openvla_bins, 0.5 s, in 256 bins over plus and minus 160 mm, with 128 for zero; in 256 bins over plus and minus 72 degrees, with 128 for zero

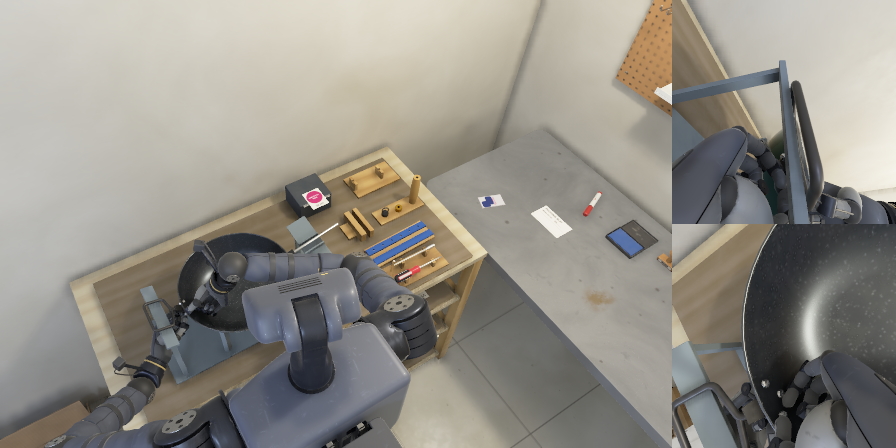R -388 235 1463, -69 72 5, 8 1 100, 3, tips 17 34 106, 18 60 108, 6 43 73, -10 40 65, -21 39 59. L -391 237 1464, 78 -62 2, 44 53 -73, 0, tips 18 -37 107, 19 -54 108, 7 -44 66, -10 -42 58, -22 -41 53. Base. Camera 1478, 2 -62 -78

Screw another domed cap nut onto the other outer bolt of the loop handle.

129 129 127 128 128 128 0 128 128 128 128 125 127 128 128 129 128 128 129 128 128 128 128 128 128 128 128 128 0 128 128 128 128 128 128 128 128 128 128 128 128 128 128 128 128 128 128
